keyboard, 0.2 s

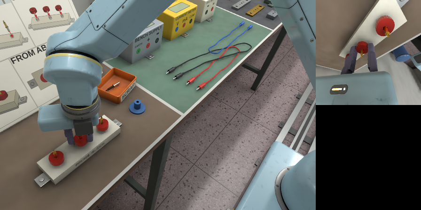R -105 440 310, 0 100 -1, 97 1 24, 27. Camera 490, 8 72 69, 99 -11 0

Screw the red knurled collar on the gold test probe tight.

> s6 e24 x18
